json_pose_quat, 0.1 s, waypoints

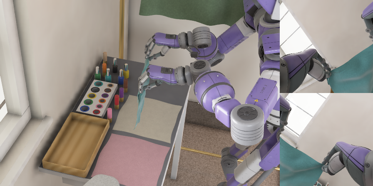R 490 9 317, 58 1 -82, 82 0 58, 0, tips 16 34 124, 21 49 125, 4 47 125, -13 47 121. L 489 208 318, 58 0 -82, -82 0 -58, 0, tips 18 -37 124, 22 -50 126, 4 -45 124, -13 -47 122. Base. Camera 390 1427 1281, 7 -77 -63, -99 -12 4
{"right": {"position": [0.490, 0.009, 0.317], "rotation": [0.212, 0.673, 0.674, 0.216], "gripper": 0.000, "thumb": [0.016, 0.034, 0.124], "index": [0.021, 0.049, 0.125], "middle": [0.004, 0.047, 0.125], "ring": [-0.013, 0.047, 0.121]}, "left": {"position": [0.489, 0.208, 0.318], "rotation": [0.214, -0.674, 0.674, -0.214], "gripper": 0.000, "thumb": [0.018, -0.037, 0.124], "index": [0.022, -0.050, 0.126], "middle": [0.004, -0.045, 0.124], "ring": [-0.013, -0.047, 0.122]}, "base": [0.000, 0.000, 0.000]}

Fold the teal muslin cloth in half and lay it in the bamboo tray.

{"right": {"position": [0.491, 0.009, 0.317], "rotation": [0.213, 0.674, 0.674, 0.216], "thumb": [0.017, 0.047, 0.120], "index": [0.020, 0.040, 0.122], "middle": [0.004, 0.042, 0.123], "ring": [-0.013, 0.048, 0.121]}, "left": {"position": [0.490, 0.209, 0.318], "rotation": [0.212, -0.675, 0.674, -0.211], "thumb": [0.017, -0.049, 0.119], "index": [0.020, -0.041, 0.122], "middle": [0.005, -0.042, 0.123]}, "base": [0.043, 0.060, -0.039]}
